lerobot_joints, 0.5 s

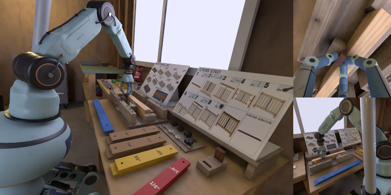R joints -36 30 93 -8 50 39, 405 315 76, -3 0 -100, 100 3 -3, 13, tips 0 -19 147, 7 10 143, -9 9 143. Torso joints 158. Base. Camera 88 -610 340, 45 85 -28, 89 -45 8
{"j1.pos": -36.4, "j2.pos": 30.4, "j3.pos": 92.6, "j4.pos": -7.7, "j5.pos": 49.5, "j6.pos": 39.2, "grip.pos": 9, "thumb_x.pos": 0.0, "thumb_y.pos": -18.9, "thumb_z.pos": 147.0, "index_x.pos": 6.8, "index_y.pos": 9.7, "index_z.pos": 142.8, "middle_x.pos": -8.5, "middle_y.pos": 9.3, "middle_z.pos": 143.0, "t1.pos": 158.4, "forward.pos": 0.0, "left.pos": 0.0, "turn_left.pos": 0.0}

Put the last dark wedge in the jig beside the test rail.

{"j1.pos": -36.4, "j2.pos": 29.7, "j3.pos": 92.7, "j4.pos": -7.6, "j5.pos": 50.2, "j6.pos": 39.0, "grip.pos": 30, "thumb_x.pos": 0.0, "thumb_y.pos": -27.0, "thumb_z.pos": 146.5, "index_x.pos": 27.6, "index_y.pos": 14.9, "index_z.pos": 147.4, "middle_x.pos": -27.9, "middle_y.pos": 15.1, "middle_z.pos": 147.5, "t1.pos": 158.4, "forward.pos": 0.0, "left.pos": 0.0, "turn_left.pos": 0.0}
